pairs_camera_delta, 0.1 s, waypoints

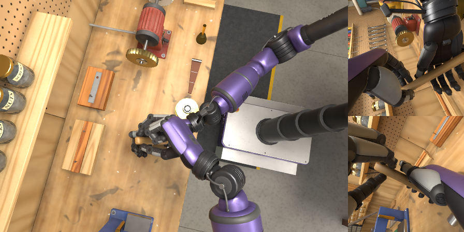R -101 192 904, -40 88 -26, -89 -31 33, 0, tips 113 167 139, 41 141 184, 8 147 194, -23 137 185, -55 120 159. L -108 88 810, -88 16 45, 9 98 -17, 22, tips 26 -57 217, 41 -105 219, 11 -104 218, -18 -75 98, -39 -73 89. Camera 1077, 0 -15 -99

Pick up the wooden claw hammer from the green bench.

R: position x=+0 y=+2 z=+1 rotation rx=+0.2 ry=+0.4 rz=+0.0 index index_x=-1 index_y=-12 index_z=-6 middle middle_x=+0 middle_y=-14 middle_z=-6 ring ring_x=+1 ring_y=-13 ring_z=-6 little little_x=+1 little_y=-10 little_z=-5 | L: position x=+2 y=-1 z=+0 rotation rx=-0.2 ry=+0.0 rz=-0.1 grip=-14 thumb thumb_x=+1 thumb_y=-30 thumb_z=-10 index index_x=-3 index_y=+15 index_z=-5 middle middle_x=-1 middle_y=+13 middle_z=-6 ring ring_x=+0 ring_y=+0 ring_z=+0 little little_x=+1 little_y=+1 little_z=+0
